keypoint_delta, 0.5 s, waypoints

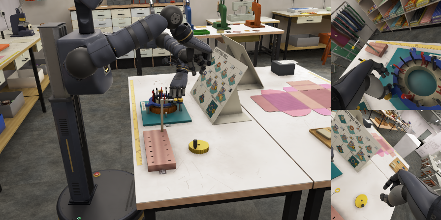R 105 310 1007, 0 100 0, 92 0 39, 4, tips 15 33 125, 16 61 125, 6 43 74, -10 40 66, -21 39 59. L 32 550 1318, 0 100 0, 38 0 93, 25, tips 16 -31 123, 24 -71 125, 6 -71 125, -10 -40 66, -21 -40 59. Base. Camera 629, -1 41 91, 100 3 0

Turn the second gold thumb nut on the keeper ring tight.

R501500501497501498505501502t500499500i499500500m500500500r500501499l500500499 L524501520491501497508501504t500496500i499505500m500506499r500500498l500500498 B500500500
